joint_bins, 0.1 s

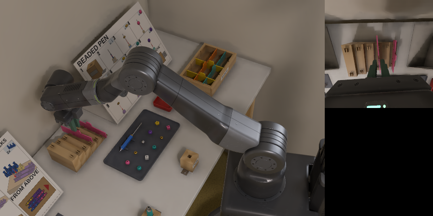R joints 3 62 50 0 68 12, 728 -97 863, 0 0 -100, -25 -97 0, 11. Torso joints 446. Base. Camera 143 755 2069, 18 -62 -76, -98 -21 -6

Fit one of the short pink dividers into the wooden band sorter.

128 130 128 128 126 128 25 128 128 128 128
